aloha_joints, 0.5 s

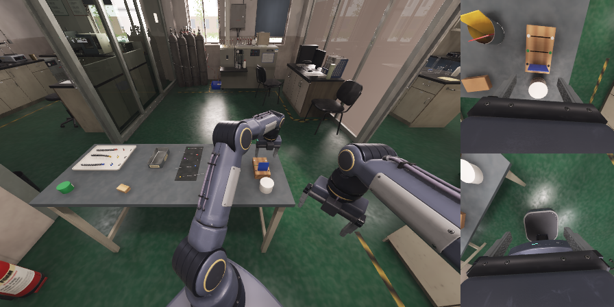R joints -55 28 -15 87 -8 79 43, 376 30 291, 0 0 -100, 0 -100 0, 110. L joints 7 44 -5 56 -20 73 38, 607 369 175, 6 7 -100, 70 -71 -1, 86. Torso joints 520. Camera 33 61 722, 53 54 -65, 71 -71 0
[0.127, 0.761, -0.092, 0.984, -0.349, 1.273, 0.663, 0.78, -0.956, 0.489, -0.256, 1.526, -0.146, 1.376, 0.758, 1.00, 0.520]

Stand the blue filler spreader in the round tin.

[0.170, 0.848, -0.101, 1.030, -0.342, 1.126, 0.674, 0.78, -0.956, 0.488, -0.256, 1.527, -0.146, 1.376, 0.759, 1.00, 0.520]
